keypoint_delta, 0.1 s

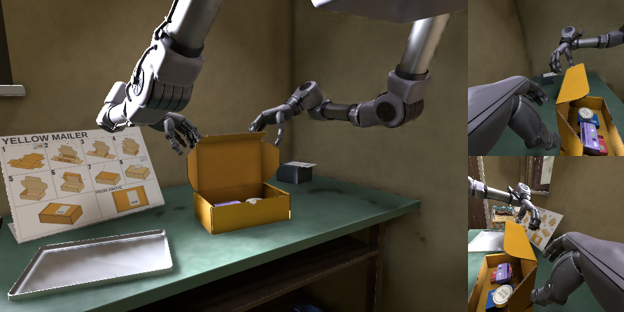R 99 118 1000, -29 87 -40, -95 -20 25, 64, tips 15 7 124, 24 86 126, 5 87 125, -14 87 121, -36 87 109. L -139 121 901, 49 87 -9, -51 20 -84, 65, tips 15 -7 124, 24 -87 125, 5 -87 125, -14 -87 122, -36 -87 110. Base. Camera 1109, 0 17 99, 100 3 0

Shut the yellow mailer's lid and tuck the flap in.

R490524489498498501506502501t500502500i500499500m500498500r500498500l500498500 L514522497502498503497502497t500498500i500503500m500502500r500502500l500501500 B500500500
